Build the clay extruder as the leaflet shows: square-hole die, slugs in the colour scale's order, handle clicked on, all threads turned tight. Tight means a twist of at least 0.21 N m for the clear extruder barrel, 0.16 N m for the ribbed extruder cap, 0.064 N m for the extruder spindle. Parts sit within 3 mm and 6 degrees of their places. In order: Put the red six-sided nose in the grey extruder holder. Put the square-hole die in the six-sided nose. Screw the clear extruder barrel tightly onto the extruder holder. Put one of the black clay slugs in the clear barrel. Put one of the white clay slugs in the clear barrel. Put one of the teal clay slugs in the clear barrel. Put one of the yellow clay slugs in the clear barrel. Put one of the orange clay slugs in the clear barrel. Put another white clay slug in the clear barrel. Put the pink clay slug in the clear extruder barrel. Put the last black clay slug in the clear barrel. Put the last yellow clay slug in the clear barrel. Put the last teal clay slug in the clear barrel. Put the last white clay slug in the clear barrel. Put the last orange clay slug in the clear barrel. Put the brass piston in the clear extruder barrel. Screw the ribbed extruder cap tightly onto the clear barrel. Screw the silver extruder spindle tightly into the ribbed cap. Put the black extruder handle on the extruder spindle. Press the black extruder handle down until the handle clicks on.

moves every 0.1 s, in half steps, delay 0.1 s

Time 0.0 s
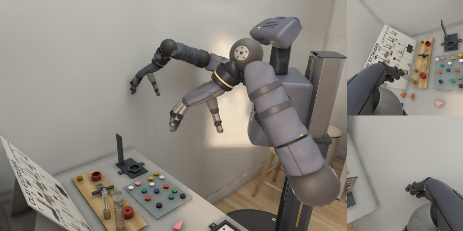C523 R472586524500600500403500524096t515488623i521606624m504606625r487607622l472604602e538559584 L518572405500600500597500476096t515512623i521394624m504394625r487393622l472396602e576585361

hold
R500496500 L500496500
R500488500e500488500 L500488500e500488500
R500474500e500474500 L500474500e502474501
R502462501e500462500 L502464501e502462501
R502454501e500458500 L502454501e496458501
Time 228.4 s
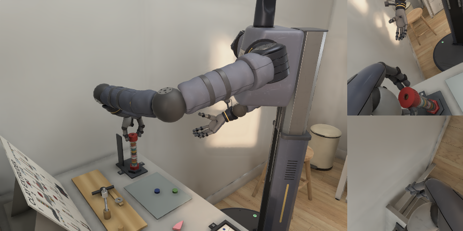C523 R534636553403489478483595527096t515488623i521606624m504606625r487607622l472604602e652582574 L462618481500600499441499419044t515483624i524425625m506424625r490458558l478459552e500560413

L499498502502400501500r500500504l500501503
L499500502502406501500r500500504
L500500500502412501500r500500502l500500502
L500498500502418501500r500500502
L502498501502420501500r500500502e519508478
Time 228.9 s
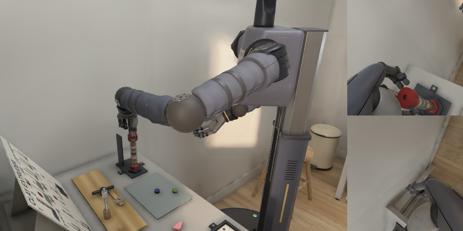C523 R534636553403489478483595527096t515488623i521606624m504606625r487607622l472604602e652582574 L462618481500600499524499403048t515485624i524422625m506422625r490459564l478460557e510559395

L501500503500420500500r500500502l500500502e519528489
L498500499500418500500r500501501
L496498498502416501500r500501501
L498500499500410500500l501501501
L497500501500404500500
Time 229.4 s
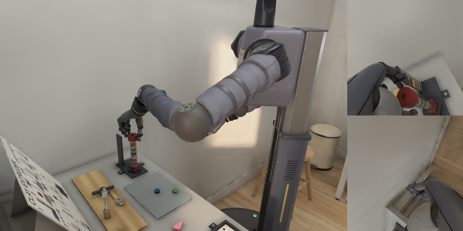C523 R534636553403489478483595527096t515488623i521606624m504606625r487607622l472604602e652582574 L462618481500600500584500446048t515485624i524422625m506422625r490459566l478460559e514564392

L497500501500398500500
L498500499498396499500e469536578
L500500500497420501500
L500500500497460501500
hold
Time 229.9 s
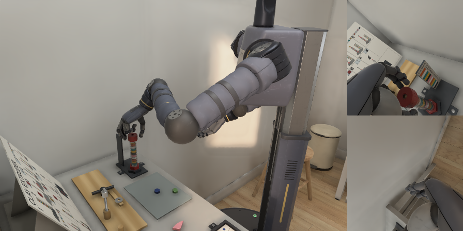C523 R534636554403489478483595527096t515488623i521606624m504606625r487607622l472604602e652582574 L462617482499600501597500524048t515485624i524422625m506422625r490460566l479461560e508574408

hold
hold
hold
Lt500495500i500504501m501504500
Lm501505500
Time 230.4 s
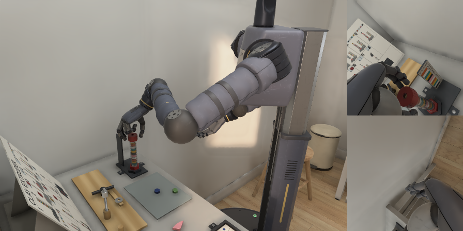C523 R534636553403489478483595527096t515488623i521606624m504606625r487607622l472604602e652582574 L462618481500600500597500525048t515485624i524422625m506422625r490460566l479461560e508574409

Lt500495500i500504500m500505500
Lt500495500i500506500m500505500
Lt500496500i500506500m500505500
Lt500496500m500505500
Lt500501500i500506500m500501500
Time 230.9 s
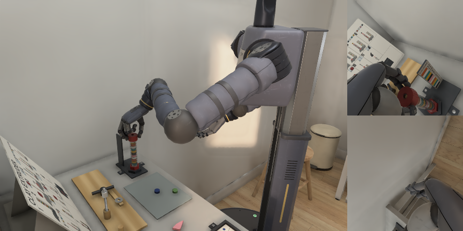C523 R534636553403489478483595527096t515488623i521606624m504606625r487607622l472604602e652582574 L462618481500600500597500525034t515478625i524430626m506429626r490460566l479461560e508574409

Lt500497499i500502499m500501499
Lt501491499i500504499m500504499r500500499l500500499
Lt501484497i499505498m500506498r500500497l500500497
L500500500500506500500t501486497l501500497
L500500500500542500500i499507499m499507498r500500497
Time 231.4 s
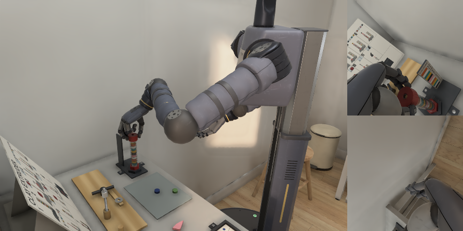C523 R534636553403489478483595527096t515488623i521606624m504606625r487607622l472604602e652582574 L462618481500600500597500525031t515477625i524432625m507430625r490460564l479461558e508574409

L502500501500580500500m499508498r500500497l501499497e521468434
L503500499500600500500t500487497i499508498
L502500501501602498500t500485497i499508498r500500497
L502500501501596498500r500500497l500500498e516458452
L502500501502590501500l500500498e504450469
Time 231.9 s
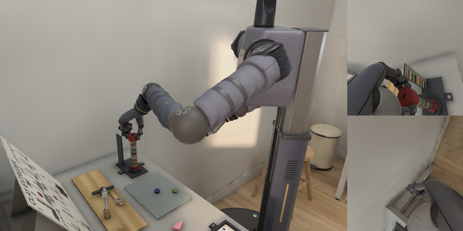C523 R534636553403489478483595527096t515488623i521606624m504606625r487607622l472604602e652582574 L462618481501600499587499451030t516477624i523432625m506431625r491460560l479460555e512567396

L500500500502584501500r500499497l500500498
L498500499503580499500
L500500500503578499500
L499500502500578500500t499485496r499499499l500499499
L499500502500580500500
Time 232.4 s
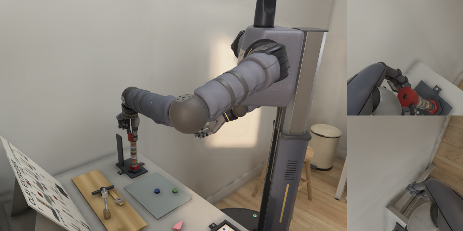C523 R534636553403489478483595527096t515488623i521606624m504606625r487607622l472604602e652582574 L462618481500600500530500405030t516477625i523432625m506431625r491459557l479460552e511558392

L501500503500586500500
L502500501500594500500r500499499l500499499
L502500501500602500500
L502500501500604500500
L502500501500604500500e457488593
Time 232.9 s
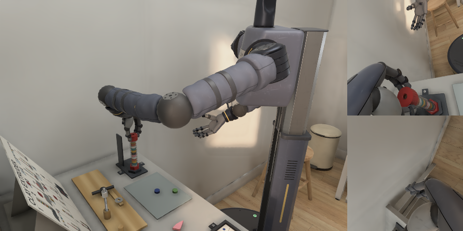C523 R534636553403489478483595527096t515488623i521606624m504606625r487607622l472604602e652582574 L462618481500600500448500415030t515477624i523432625m506431625r490458556l478458551e503561406

L500502500500602500500e461476594
L500500500498584499500
L500500500497544501500
hold
L500500496500502500500
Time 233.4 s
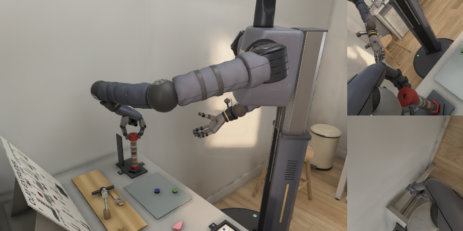C523 R534636554403489478483595527096t515488623i521606624m504606625r487607622l472604602e652582574 L463618482500600500406500465030t515477624i523432625m506431626r490458556l478458551e495558426

L501500498
hold
hold
hold
Lt499486497r500499500
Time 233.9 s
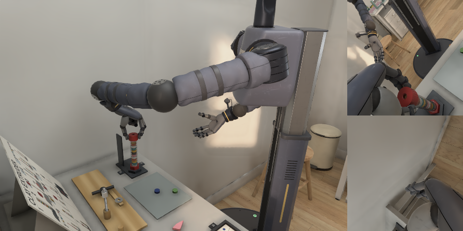C523 R534636553403489478483595527096t515488623i521606624m504606625r487607622l472604602e652582574 L463618482500600500406500465030t515477624i523432625m506431626r490458556l478458551e495558426

Lt499493499i500503499m500504499
Lt500501500i500499500m500499500r500501500
Lt500502500i500498500m500498500r500501500
L500500500500494500500t500503500i500497500m500497500
L500502500500458500500t500503500i500496500m500496500
L500502500500420500500t500507500i500491500m500493500r500501502l500501502e523506425
L499500497500402500500r500501503l500501503
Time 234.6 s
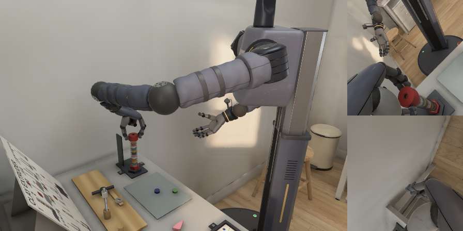C523 R534636554403489478483595527096t515488623i521606624m504606625r487607622l472604602e652582574 L462618482500600500415500447039t515481624i524428625m506427626r490458556l478458551e496559423

L499498497500398500500i500495500r500501508l501502506
L500498500500396500500t500501500l500500504e544498408
L500498500502398501500t500499500l500501502
L500498500502408501500m501500500l500500502
L500500500502416501500r500500502
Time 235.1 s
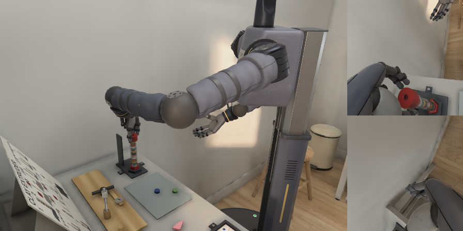C523 R534636553403489478483595527096t515488623i521606624m504606625r487607622l472604602e652582574 L462618481500600499492499400049t515485624i524422626m506422626r490459564l478460556e506559400

L499498502502422501500
L501498503502424501500l500500502e520506476
L502500501500424500500e525540485
L501502498500420500500
L496500498500414500500
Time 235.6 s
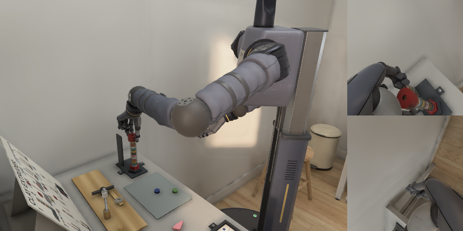C523 R534636553403489478483595527096t515488623i521606624m504606625r487607622l472604602e652582574 L463618482500600499560499420048t515485624i524422626m507422626r490459566l478460559e513560392

L496498500500408500500
L497500501500402500500
L499500502499400502500
L500500500499398502500
L499500497498416499500
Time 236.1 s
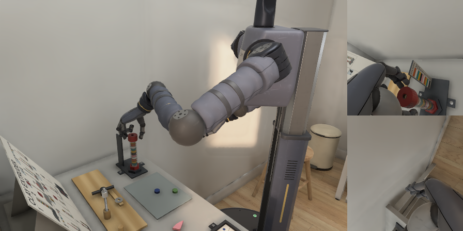C523 R534636553403489478483595527096t515488623i521606624m504606625r487607622l472604602e652582574 L462618482500600501600500495048t515485624i524422626m507422626r490459566l478460559e511571400

L500502500498456499500
L500502500
L501500498498498499500
hold
hold
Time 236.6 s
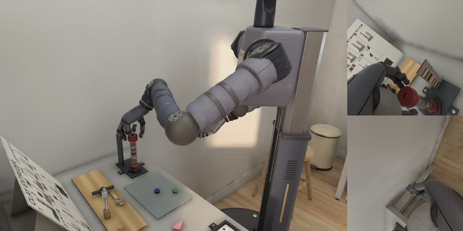C523 R534636553403489478483595527096t515488623i521606624m504606625r487607622l472604602e652582574 L462618481500600500597500525048t515485624i524422626m507422626r490459566l478460559e508576409

L498500499
L499500497
L500498496
hold
L500500500
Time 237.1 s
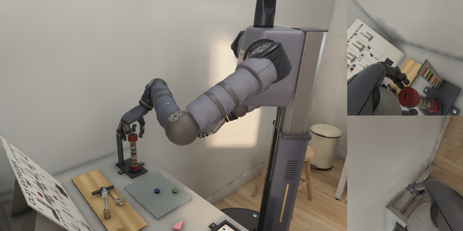C523 R534636553403489478483595527096t515488623i521606624m504606625r487607622l472604602e652582574 L462617481500600500597500525048t515485624i524422626m507422626r490459566l478460559e508575409

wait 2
L500500500
Lt500495500i500505500m500506500
hold
Lt500495500i500505500m500506500
Lt500496500i500506500m500506500
Lt500496500i500505500m500506500
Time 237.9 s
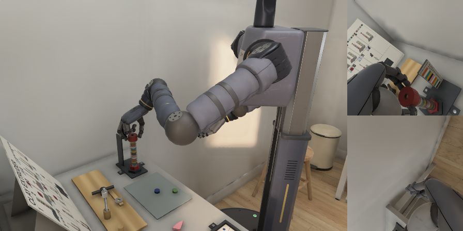C523 R534636553403489478483595527096t515488623i521606624m504606625r487607622l472604602e652582574 L462617481500600500597500525038t515480624i524426626m507427626r490459566l478460559e508575409

Lt500496500i500506500m500506500
Lt500501500i500506500m500501499
Lt500496499i500502499m500503498
Lt501490498i499503499m499505498r500500498l501500499
Lt501483496i499504498m499507498r500500497l501500497
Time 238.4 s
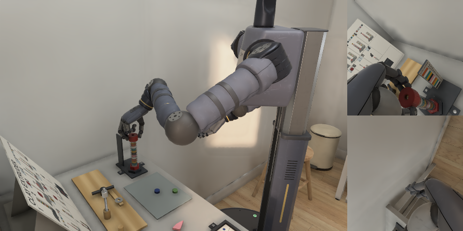C523 R534636553403489478483595527096t515488623i521606624m504606625r487607622l472604602e652582574 L462617481500600500597500525034t515481625i524433626m507432625r490459566l478460559e508575409

L500500500500522500500i499506499
L500500500500562500500m500508498r500500497e516474448
L500500500500592500500i499508498r500500497l501500498
L501500498500600500500t500486497l501500498
L502500501500598500500r500500497l500500498
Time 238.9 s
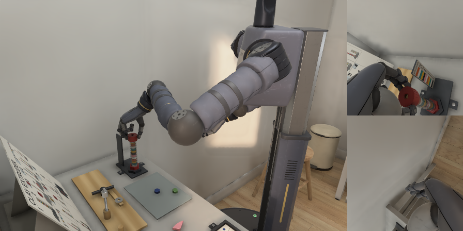C523 R534636553403489478483595527096t515488623i521606624m504606625r487607622l472604602e652582574 L462618481500600499599500486031t516478624i523431626m506432625r490460562l479460556e511571400

L502500501503592499500l500500498e510456460
L502500501503586499500r499500497l500500498e499450475
L500500500502582501500
L500500500500580500500t499485497r500499498l500499498
L500500500501578498500
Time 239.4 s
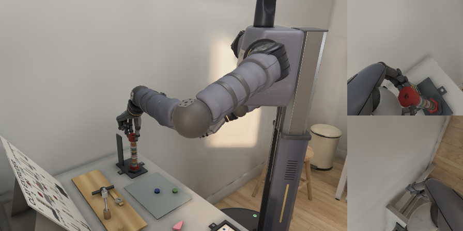C523 R534636553403489478483595527096t515488623i521606624m504606625r487607622l472604602e652582574 L462618481500600499556500417031t516478624i523432625m506432625r490460558l479460553e513560391

L500500500501580498500
L500500500500582500500i500507499r499499499l500499499
L502500501500590500500
L502500501500598500500
L500502500500602500500i499507498r500498499
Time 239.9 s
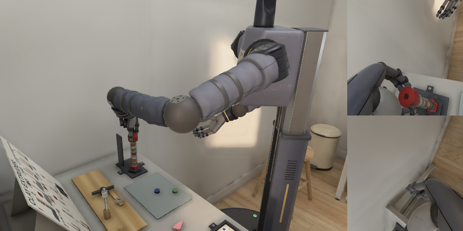C523 R534636553403489478483595527096t515488623i521606624m504606625r487607622l472604602e652582574 L462618481500600500483500401031t515478624i524432626m506432626r490458556l478459551e507561400

L500502500500602500500e457492590
L502500501500602500500e457478593
L501500498497594501500
L501500498497560501500
hold
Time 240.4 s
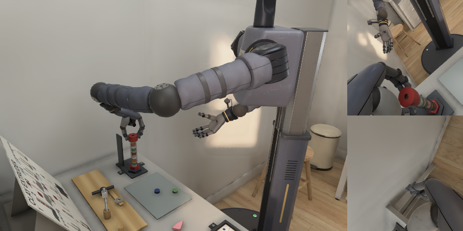C523 R534636553403489478483595527096t515488623i521606624m504606625r487607622l472604602e652582574 L462618481500600500411500454031t515478624i524432625m506432626r490457556l478459551e496559423

L501500498500504500500
hold
hold
L500500500t500489498i499505499m500505498
Lt500496500i500502500m500502500
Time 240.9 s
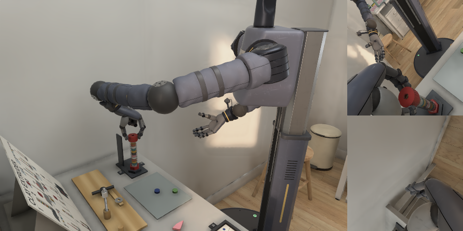C523 R534636553403489478483595527096t515488623i521606624m504606625r487607622l472604602e652582574 L462618481500600500407500463031t515478624i524432625m506432626r490457556l478459551e496559425

Lt500501500i500499500m500499500
L500500500500494500500t500502500i500498500m500498500
L500500500500458500500t500503500i500496500m500496500e509500462
L500502500500420500500t500504500i500495500m500496500
L501500498500402500500t500506500i500492500m500491500r500502504l500500503
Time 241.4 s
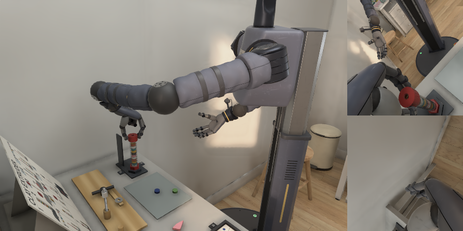C523 R534636554403489478483595527096t515488623i521606624m504606625r487607622l472604602e652582574 L462618481500600500412500452036t515481624i524430626m506430626r490457556l478459551e496559422

L499498497500400500500t500503500l500501503e540506408
L500498500502398501500r500502507l501502506
L499498502502400501500r500500504l500501504
L501498503502408501500r500500502l500500503e535484437
L500498500502414501500r500500502l500500502
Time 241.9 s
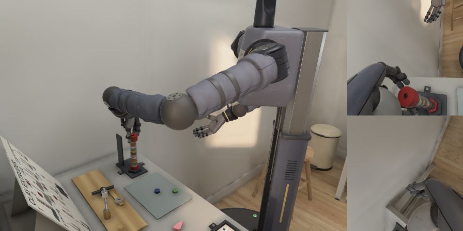C523 R534636553403489478483595527096t515488623i521606624m504606625r487607622l472604602e652582574 L462618481500600499485499401049t515485624i524422626m506421626r490459562l478460556e507560399

L500498500502418501500r500500502
L502500501502422501500e524518478
L501500503502424501500r500500502l501500501e527552491
L498502499500418500500
L498500499500414500500r500501501
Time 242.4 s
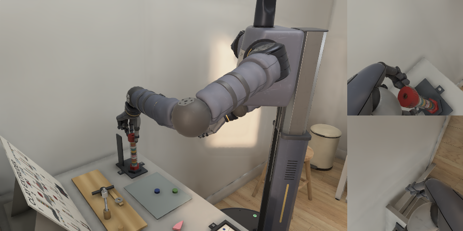C523 R534636553403489478483595527096t515488623i521606624m504606625r487607622l472604602e652582574 L462618481500600500556500417049t515485624i524422626m506421626r490459564l478460558e514562391

L497498501500408500500r500501501l500501501
L497500501500402500500
L498500499500400500500
L498500499498400499500
L498500499497424501500
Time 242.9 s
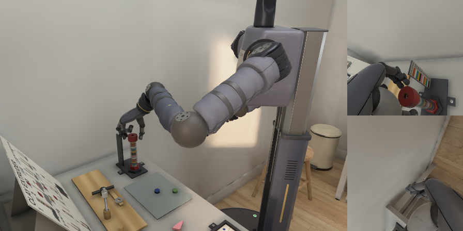C523 R534636553403489478483595527096t515488623i521606624m504606625r487607622l472604602e652582574 L462618481500600501599500489049t515485624i524422626m506421626r490460566l478461560e512573400

L500500500497464501500
hold
hold
hold
hold
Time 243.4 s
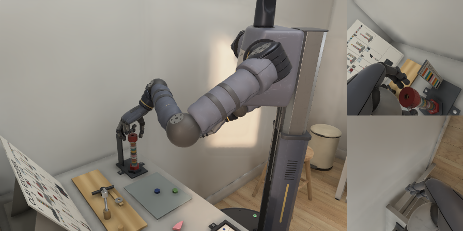C523 R534636553403489478483595527096t515488623i521606624m504606625r487607622l472604602e652582574 L462618481500600500597500523049t515485624i524422626m506421626r490460566l478461560e509577409

hold
L502502501
hold
hold
Lt500499500i500501500m500502500
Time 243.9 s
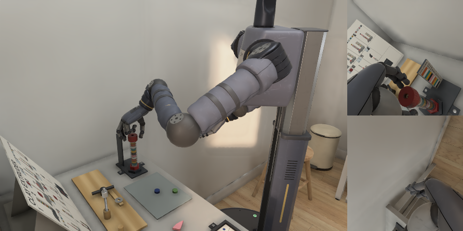C523 R534636553403489478483595527096t515488623i521606624m504606625r487607622l472604602e652582574 L462618481500600500597500523049t515485624i524422626m506421626r490460566l478461560e509577409

Lt500495500i500505500m500506500
hold
Lt500495500i500505500m500506500
Lt500495500i500506500m500506500
Lt500496500i500506500m500506500
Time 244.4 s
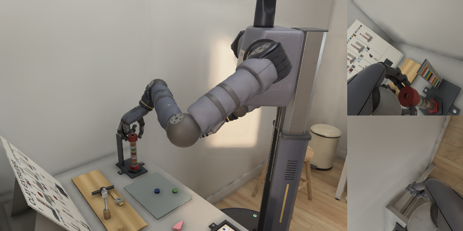C523 R534636553403489478483595527096t515488623i521606624m504606625r487607622l472604602e652582574 L462618481500600500597500523038t515480625i524427626m506428626r490460566l478461560e509577409

Lt500496500i500506500m500506500
Lt500499499i500502499m500502499
Lt501493498i499503499m500503498r500500499l500500499
Lt501487497i499505498m500505497r500500497l501500497
Lt501483497i499507499m500506498
L500498500500526500500t501485497r500500497l501499497
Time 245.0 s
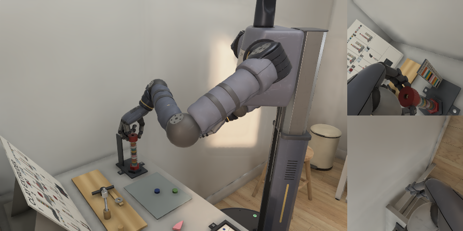C523 R534636553403489478483595527096t515488623i521606624m504606625r487607622l472604602e652582574 L462618481500600500597500523031t515478624i524431625m506432625r490460564l479461558e509577409

L499498502500566500500r500500497l501499497e515470445
L500500500500590500500i499508498m500507498
L501500498500598500500r500500497l500500498
L502500501501598498500r500500497l500500498
L501500503501592498500e508454461
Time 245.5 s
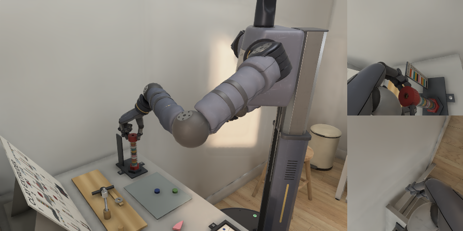C523 R534636553403489478483595527096t515488623i521606624m504606625r487607622l472604602e652582574 L462618481500600499590499457031t516477624i524431625m507432625r490460560l479460554e513570397

L501500503502586501500r500499497l500499498
L500500500502582501500
L499500497501578498500
L498500499500580500500
L500500500500582500500t500486497r499499499l500499499
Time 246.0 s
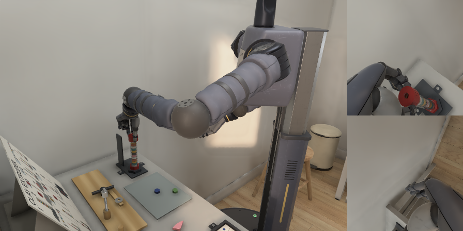C523 R534636553403489478483595527096t515488623i521606624m504606625r487607622l472604602e652582574 L462618481500600499535499406031t516477624i524431625m507432625r490459557l479459552e513561392

L502500501500586500500
L502500501500594500500
L502500501500598500500t499486497r500498499e456500572
L502500501500600500500
L500500500500600500500
